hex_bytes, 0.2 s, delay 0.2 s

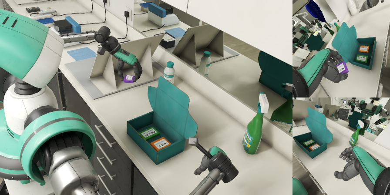R 226 756 689, -29 91 31, 58 -8 81, 50, tips 15 14 124, 21 79 125, 4 80 125, -13 79 122, -27 81 110. L -40 696 1128, 7 100 -2, -99 7 14, 40, tips 15 -18 124, 21 -72 125, 4 -72 125, -13 -73 122, -27 -69 109. Base. Camera 956, 3 58 82, 100 -5 0

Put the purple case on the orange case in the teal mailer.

80080080080080080079C80080080080080080080080080080080080080080080093161C94F7E3831A6FBE0800800800800800800800800800800800800800800800800800800
